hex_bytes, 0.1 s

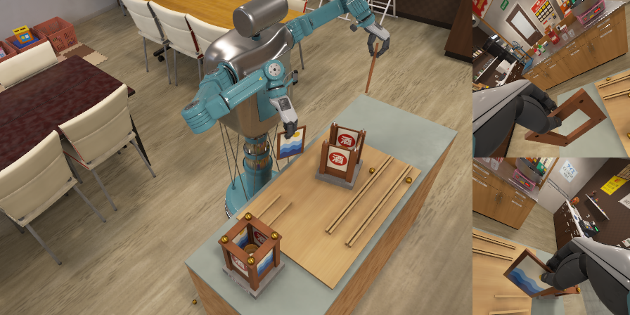R 100 860 913, 0 100 0, 32 0 -95, 0, tips 16 38 124, 21 52 125, 4 53 125. L 510 850 1350, 0 100 0, -95 0 30, 5, tips 14 -35 124, 22 -54 125, 4 -56 125. Base. Camera 2101, -7 73 68, 100 10 0

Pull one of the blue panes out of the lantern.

800800800800800800FFF7FD7F3802800800800800800800800800800800800800FFF80F7F77F68008008008008008007FE7D97F9
